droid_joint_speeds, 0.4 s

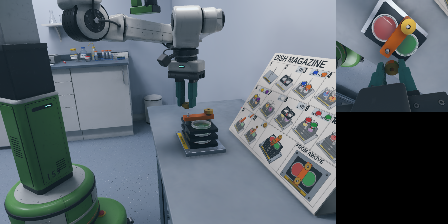R joints -74 81 88 129 -85 -97 -141, 636 64 144, 0 0 -100, 100 -6 0, 27. Torso joints 403. Base. Camera 922 -524 333, -49 81 -31, 86 50 -4

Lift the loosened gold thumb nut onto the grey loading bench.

[0.36, 0.01, 0.21, -0.07, 0.11, 0.19, 1.82, 0.83, 0.001, 0.000, 0.000, 0.000]
